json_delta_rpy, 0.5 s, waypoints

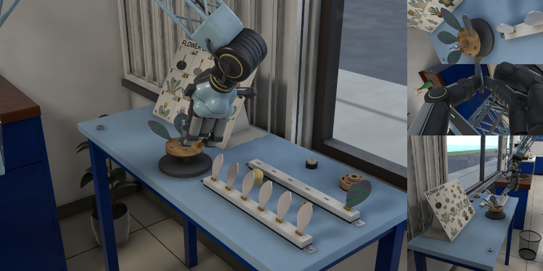R 617 -158 205, -13 68 -73, -18 -73 -65, 0, tips 0 -1 172, 30 50 178, 0 20 178, -30 50 178. Base. Camera 232 -1178 640, 34 85 -40, 92 -38 -3

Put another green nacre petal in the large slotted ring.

{"arm": {"position": {"x": -39.4, "y": 89.0, "z": -11.1}, "rotation": {"roll": -0.5, "pitch": 0.1, "yaw": -40.8}, "thumb": {"thumb_x": 0.0, "thumb_y": 2.8, "thumb_z": -1.1}, "index": {"index_x": 0.0, "index_y": -0.4, "index_z": -0.3}, "middle": {"middle_x": 0.0, "middle_y": -7.3, "middle_z": -2.5}, "ring": {"ring_x": 0.0, "ring_y": -0.1, "ring_z": -0.2}}}
